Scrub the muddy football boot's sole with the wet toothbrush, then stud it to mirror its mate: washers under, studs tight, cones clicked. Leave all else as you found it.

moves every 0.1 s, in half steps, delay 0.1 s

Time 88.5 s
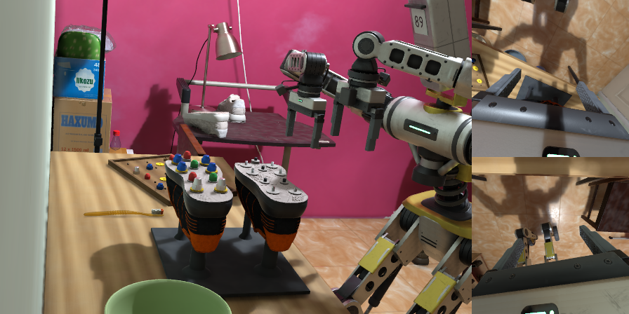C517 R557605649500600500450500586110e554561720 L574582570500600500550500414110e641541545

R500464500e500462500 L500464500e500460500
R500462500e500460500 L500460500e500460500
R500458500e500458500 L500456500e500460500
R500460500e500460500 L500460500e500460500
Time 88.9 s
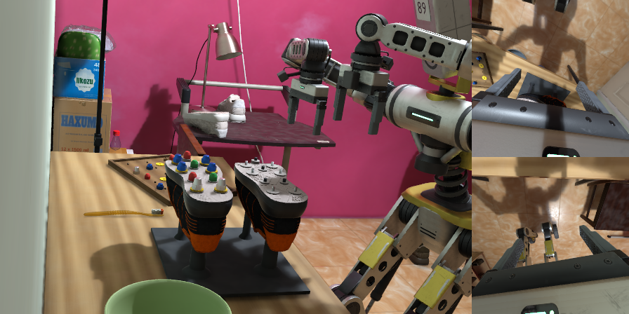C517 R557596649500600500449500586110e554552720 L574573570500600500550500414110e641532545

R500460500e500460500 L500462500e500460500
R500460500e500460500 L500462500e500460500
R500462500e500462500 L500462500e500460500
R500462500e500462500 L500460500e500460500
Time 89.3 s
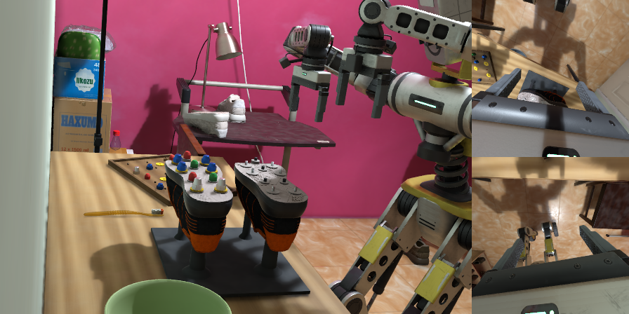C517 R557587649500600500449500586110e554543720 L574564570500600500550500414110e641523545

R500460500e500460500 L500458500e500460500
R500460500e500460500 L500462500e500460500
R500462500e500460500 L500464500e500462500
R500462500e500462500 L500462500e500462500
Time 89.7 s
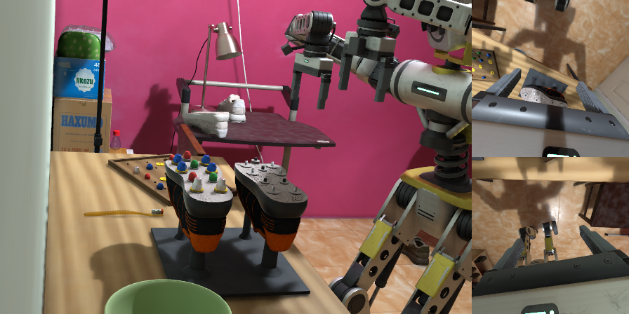C517 R557579649500600500449500586110e554535720 L574556570500600500550500414110e641514545

R500462500e500462500 L500462500e501462498
R500460500e500460500 L500460500e500460500
R500462500e500460500 L500462500e500460500
R500460500e500460500 L500460500e500460500
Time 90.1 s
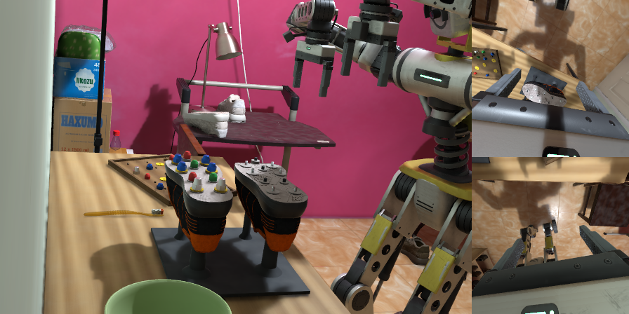C517 R557569649500600500449500586110e554526720 L574546570500600500550500414110e641506545

R500462500e500462500 L500462500e501462498
R500468500e500464500 L500468500e501464498
R500478500e499470502 L500478500e500470496
R500488500 L500488500e501482498
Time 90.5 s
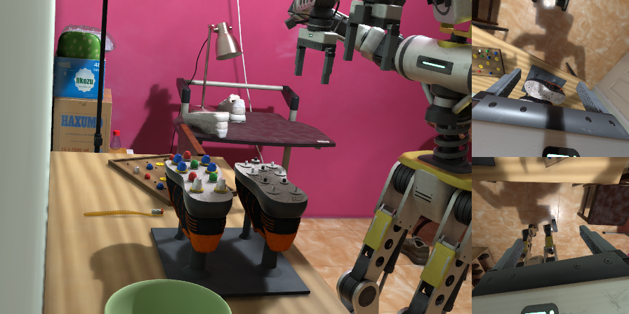C517 R557561649500600500449500586110e554517720 L574538570500600500550500414110e641497545

hold
R500500500
hold
hold
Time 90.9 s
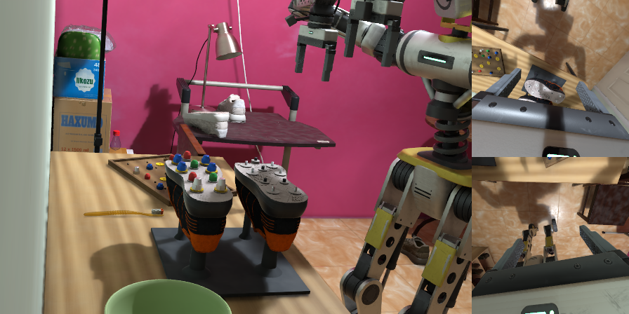C517 R557560649500600500449500586110e554515720 L574537570500600500550500414110e641495545

hold
L499500506504500502500
L497502518510502502500
L495506531517504501500
L494506543523506501500e496504498
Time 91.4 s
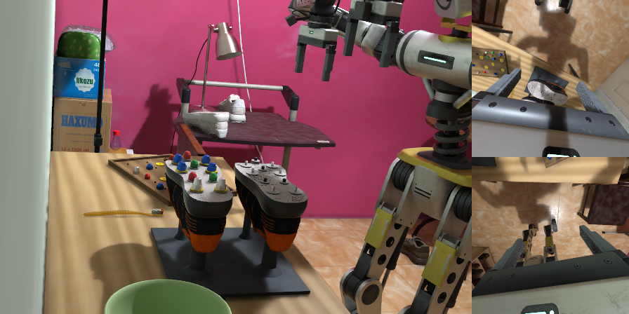C517 R557560649500600500449500586110e554515720 L574537573499600505549505413110e641495545

L491504555529506504500e499502497
L492500569535506504500e495508496
L492494579543506506500e494514493
L490484587550504504500e495516491
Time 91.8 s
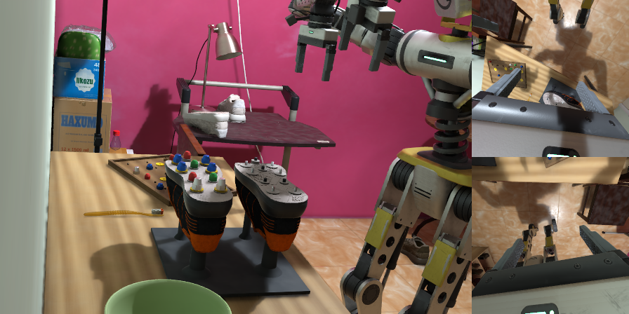C517 R557560649500600500449500586110e554515720 L572538586497596529545527415110e640497544

L489472591555502504500e495518491
L487462595559498504500e495520491
L486448592565494502500e496522489
L484432587569490502500e495524487
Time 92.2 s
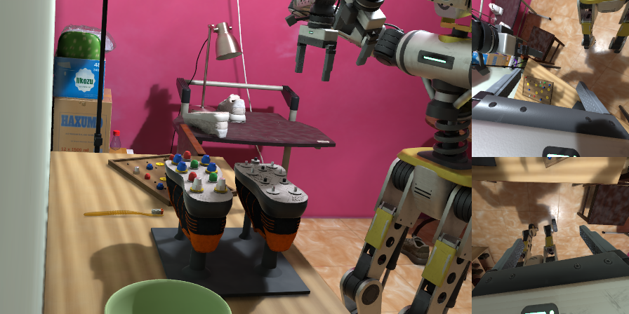C517 R557560649500600500450500586110e554515720 L569531607494575566544561434110e638501542

L478418576572486499500e494524489
L470408559574480495500e494526489
L463404541575476489500e494528489
L454404520573472483500e494528489
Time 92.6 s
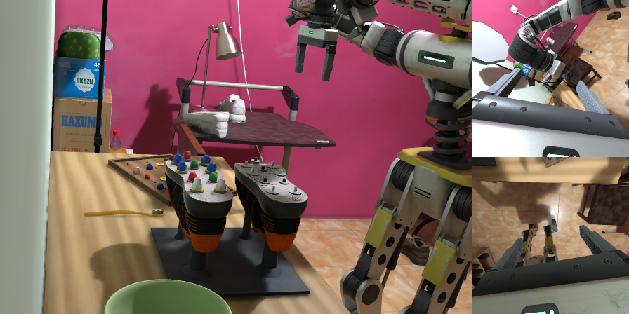C517 R557560649500600500449500586110e554515720 L564513622485531594551584480110e637506540

L444410498570468478500e497530488
L437420479569464471500e497532488
L431440463565464465500e498530488
L426462449561464459500e496532489
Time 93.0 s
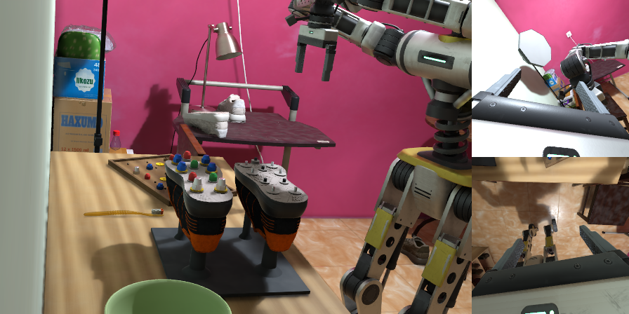C517 R557560649500600500449500586110e554515720 L551495620463486592563568536110e636512538

L425486441556464452500e498534488
L429512439551468448500e498532490
L434536441546472444500e500530491
L444554448541476441500e499530493
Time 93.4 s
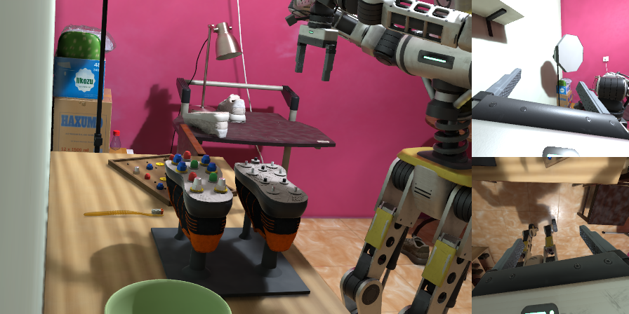C517 R557560649500600500449500586110e554515720 L535494607433472569566521572110e635518536

L457568458534482441500e501530492
L470580469533486440500e501526494
L483584479527490442500e503524493
L495586491524496445500e500524496
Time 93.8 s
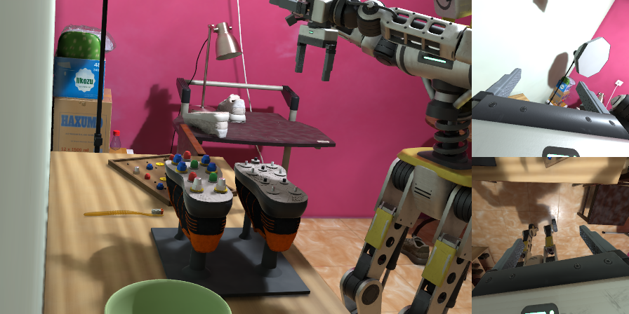C517 R557560649500600500449500586110e554515720 L527510599416491554554472579110e635524534

L506586501522502444500e502524494
L514578508520504450500
L522564514516506457500
L526558516513506460500
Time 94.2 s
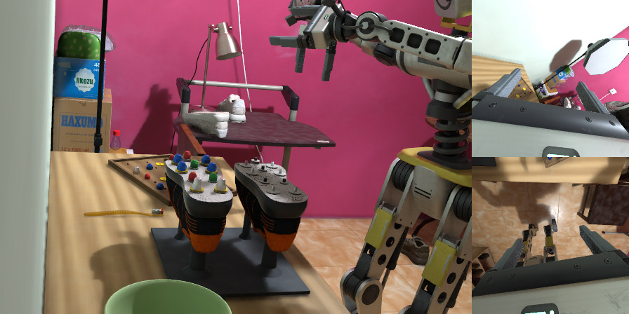C517 R557560648500600500449500586110e554515720 L529527600418515555538442572110e636529533

L526548516511508465500
L523536517510508472500
L520528513507506479500
L515520511505506485500
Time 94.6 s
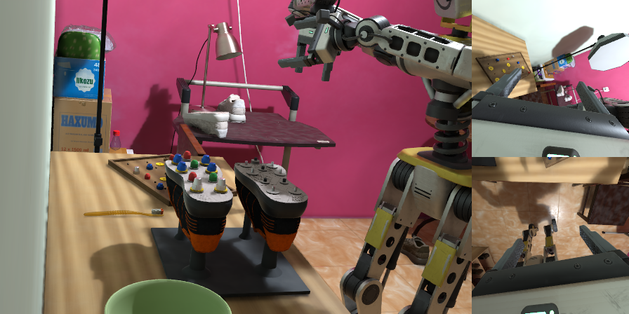C517 R557560649500600500449500586110e554515720 L534537603426529561525428565110e636532533

L510512507504504491500e500500500
hold
hold
hold
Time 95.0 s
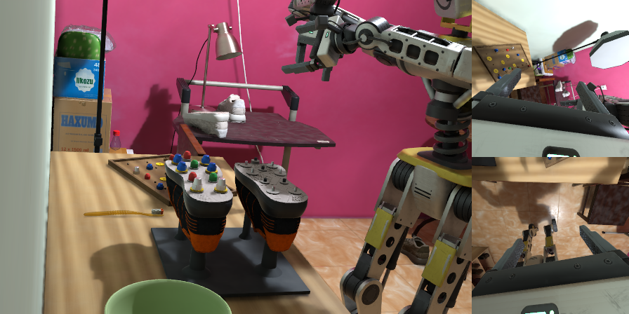C517 R557560649500600500449500586110e554515720 L536539604430532564523425562110e636533532

R480506520500504500460
R459514545500510500460
R438524567500516500460
R426528581500518500475
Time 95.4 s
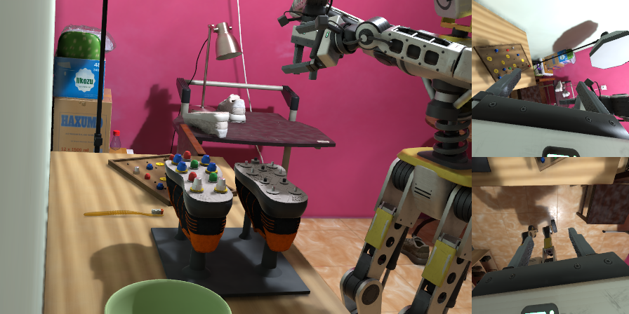C517 R551562655500600500454500589056e555518724 L536539604430532564523425563110e636533532

R421528588500518500500
R418528589500520500500e533528554
R418530589502520501500e528524541
R418530589501520503500e525522533
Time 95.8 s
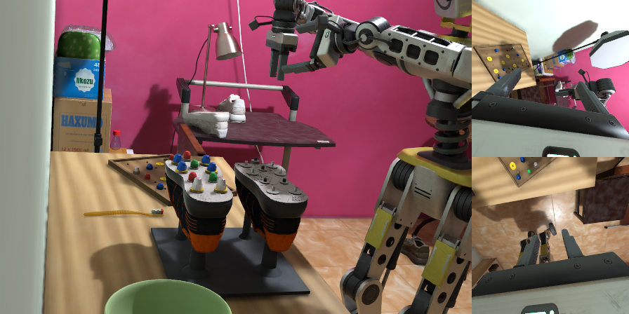C517 R536568672501600500466501594044e562526738 L536539604430532564523425563110e636533532

R418528589501520503500e518518523
R417526586500518500500e512510514
R424526580500518500500
R433524569501516503500
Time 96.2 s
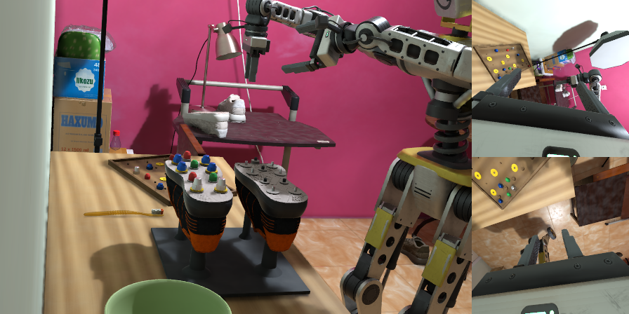C517 R516575693501600500482501598044e566530743 L536539604430532563523425563110e636532532

R449518552501512503500
R465510535501508503500
R482504516
R494500504
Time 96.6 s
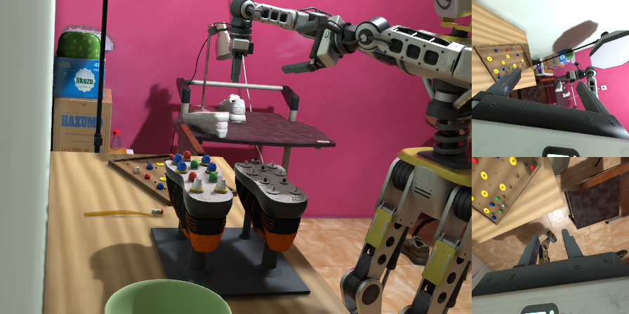C517 R506578704500600500490500600044e566531743 L536539604430532563523425563110e636532532

R498500499500500500500
hold
hold
hold
B500500504
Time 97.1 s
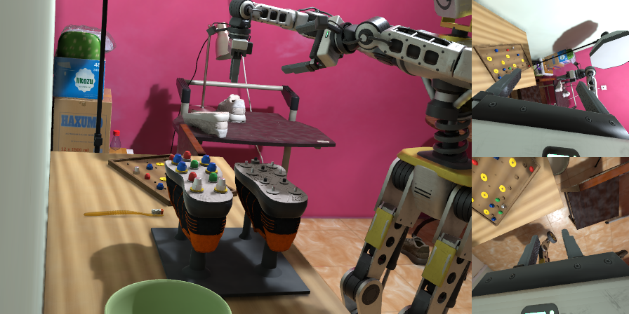C517 R506578704500600500490500600044e566531743 L536539604430532563523425563110e636532532

B501500512
B501500521
R499498497 B502500530
R499498497 L501500498 B502500538
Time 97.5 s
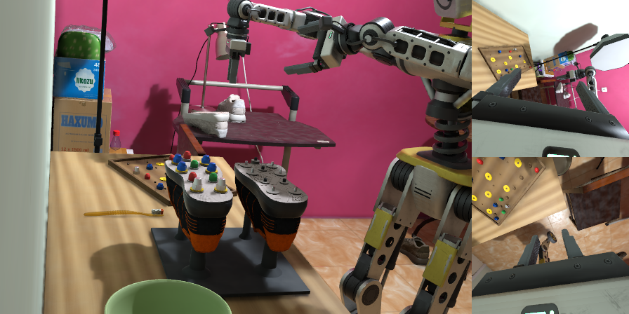C517 R504578699500600500487500599044e562531740 L537539600427532561521425563110e640532532

B503500545
R501500498 L501500498 B503500552
R501500498 L501500498 B504500559
B504500564
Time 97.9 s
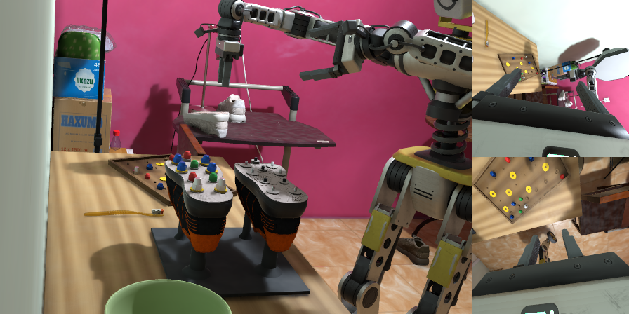C517 R497578676500600500473500596044e550531725 L544539583420532551512425566110e655533530

B504501569
B504501573
R501500498 L503500499 B505500577
B505500579
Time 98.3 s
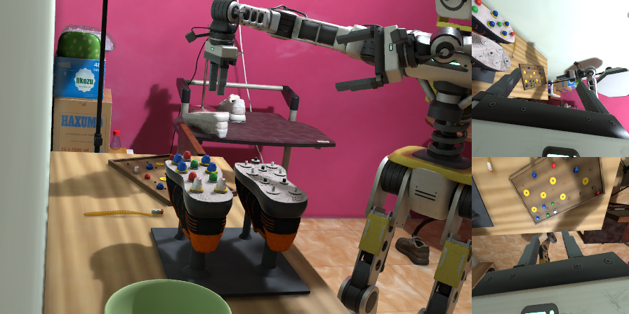C517 R494578641500600500454500589044e535531700 L560539560411532533498425567110e679533530

B505500581
B505500581
B505501580
B505501579
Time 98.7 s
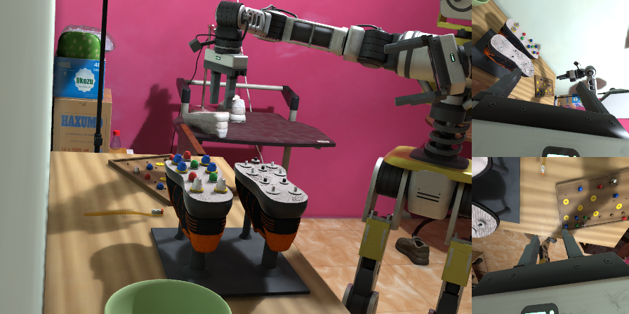C517 R500578599500600500433500575044e525531666 L583539537406532510482425564110e706533538

B505500577
B504500574
B504500569
B504500564
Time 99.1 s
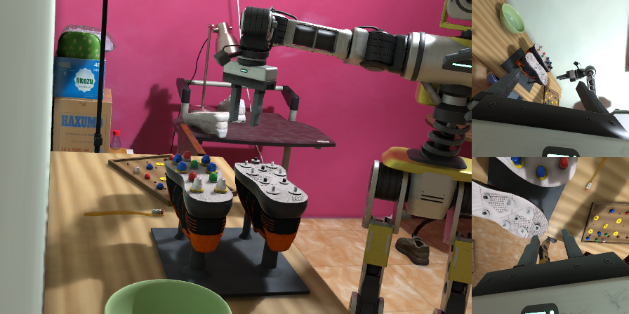C517 R514578562500600500418500557044e523531633 L610539521406532487467425558110e730533551

B504500559
B503501553
R499500502 B503500546
L497498501 B502500538
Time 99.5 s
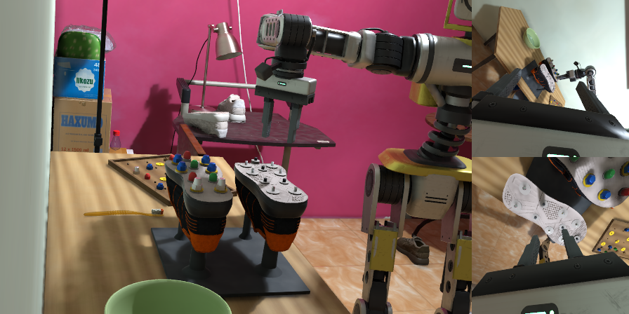C517 R530578539500600500409500542044e527531608 L631539514409532472458425552110e745533565

R497500501 B502500530
R497500501 B501500521
B501500513
R497500503 L497500501
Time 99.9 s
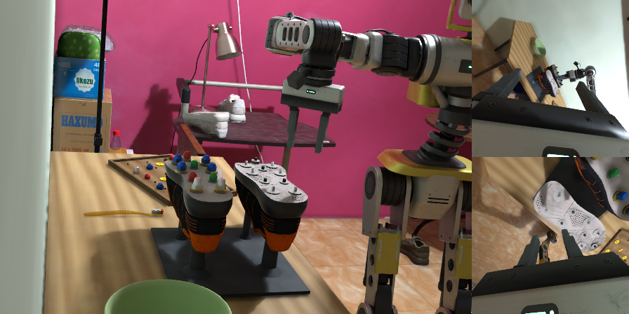C517 R542578524500600500405500532044e531531595 L646539511413532462452425546110e752533573

B504500495
R500500500 B511500484
B519500475
R499502497 B526499466
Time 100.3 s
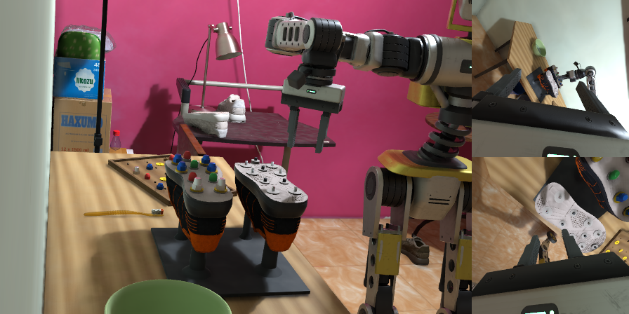C517 R541578524500600500406500533044e531531595 L644539510413532463453426547110e751532570

L499502497 B533498457
B539498448
R498502499 B543498441
B548497435
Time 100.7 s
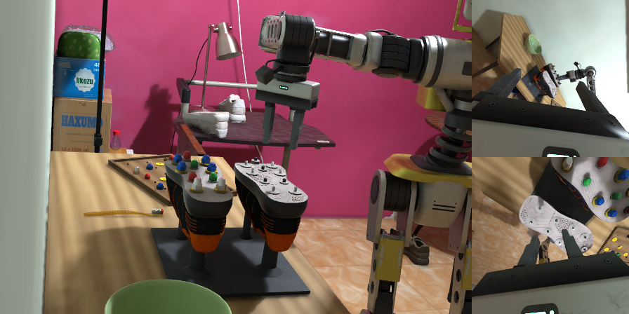C517 R527578526500600500411500545044e526531597 L628539498409532474459425553110e742532544

L497500501 B552497430
B555497426
R500502500 B557496423
R499500502 B558495421
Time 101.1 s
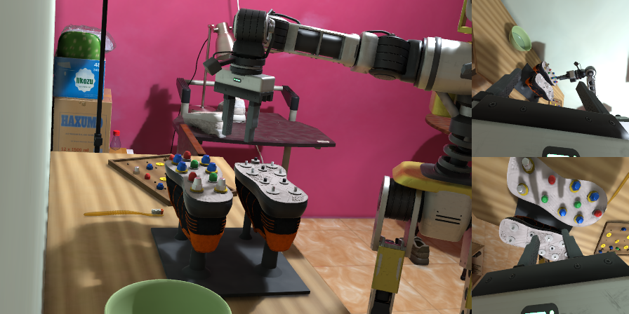C517 R506578532500600500422500563044e520531603 L598539484405532494471425560110e719532505

B558495421
B558496422
B556496424
B554497428
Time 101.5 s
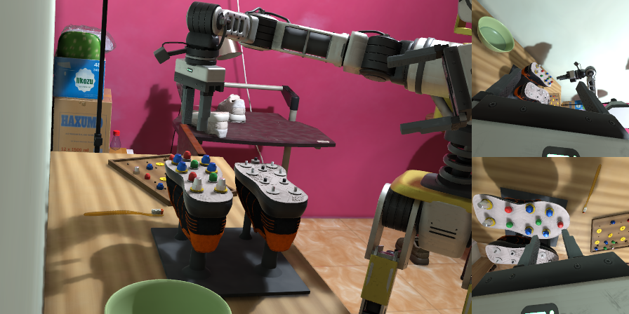C517 R484578546500600500439500580044e515531611 L562539477407532517487425565110e684532467

B550497432
B546497438
B541498445
R500500500 B535498452
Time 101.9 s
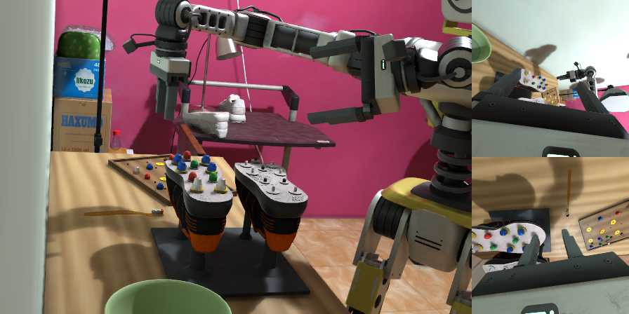C517 R467578561500600500457500591044e511531618 L529539477413532537501425567110e647532442

L503500499 B529499460
B522499470
R503500499 B515500479
L503498499 B508500489
